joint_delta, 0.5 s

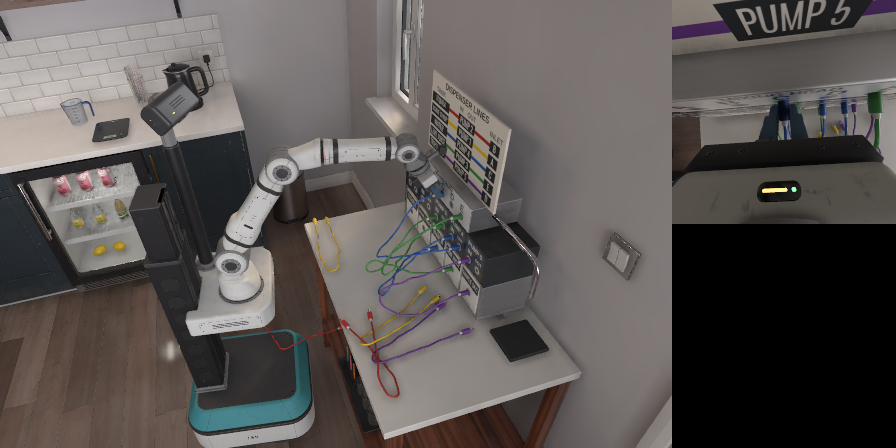R joints 3 27 65 8 58 -14, 758 -15 1088, 51 9 -86, 15 -99 -1, 15. Torso joints 347. Base. Camera 333 -1244 1997, 6 78 -63, 99 -12 -6

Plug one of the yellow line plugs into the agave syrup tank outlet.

R501496500500504500513 B500500500
